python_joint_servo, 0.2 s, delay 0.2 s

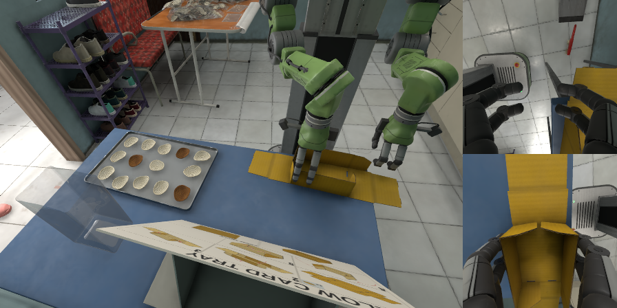R joints -22 -20 57 68 130 134 -24, 433 -57 47, 0 0 -100, -100 7 0, 104, tips 18 -61 149, 18 59 150, -18 59 150, -18 -59 150. L joints -7 -36 42 101 130 134 -47, 337 164 19, 1 0 -100, 100 -7 1, 48, tips 18 32 130, 18 -32 131, -18 -33 131, -18 32 131. Torso joints 714. Base. Camera 901 -126 555, -65 -21 -73, -26 96 -5
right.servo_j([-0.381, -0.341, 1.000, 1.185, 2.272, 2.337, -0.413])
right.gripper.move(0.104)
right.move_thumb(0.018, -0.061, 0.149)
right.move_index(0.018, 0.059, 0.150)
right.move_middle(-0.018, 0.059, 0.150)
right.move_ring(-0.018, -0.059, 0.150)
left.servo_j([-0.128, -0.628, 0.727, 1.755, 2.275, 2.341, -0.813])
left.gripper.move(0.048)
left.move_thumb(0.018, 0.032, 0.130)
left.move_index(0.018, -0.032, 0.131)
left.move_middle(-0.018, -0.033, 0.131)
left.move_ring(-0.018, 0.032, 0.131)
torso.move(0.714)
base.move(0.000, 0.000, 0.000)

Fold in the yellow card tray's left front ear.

right.servo_j([-0.380, -0.338, 0.997, 1.184, 2.274, 2.334, -0.411])
right.gripper.move(0.089)
right.move_thumb(0.018, -0.059, 0.151)
right.move_index(0.018, 0.052, 0.152)
right.move_middle(-0.018, 0.051, 0.152)
right.move_ring(-0.018, -0.051, 0.152)
left.servo_j([-0.250, -0.643, 0.708, 1.785, 2.269, 2.351, -0.699])
